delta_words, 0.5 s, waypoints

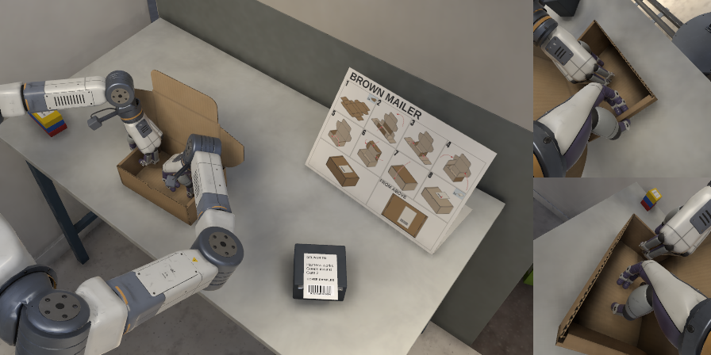R -221 1200 902, 8 99 -6, -81 10 58, 36, tips 15 21 125, 24 72 125, 6 72 125, -10 40 66, -21 39 59. L -340 1164 989, -28 94 21, -75 -35 56, 12, tips 15 -33 123, 23 -60 123, 6 -62 122, -10 -43 55, -22 -42 51. Base. Camera 1219, 0 79 62, 100 0 0

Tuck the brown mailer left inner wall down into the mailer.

R right 3 down 20 near 2 tipnear 1 tipright 2 open 11t500500500i501522501m499500500r500500500l500500500 L left 2 up 9 away 5 tipnear 11 tipright 14 close 4t500496499i500499500m500499500r500500500l500500500
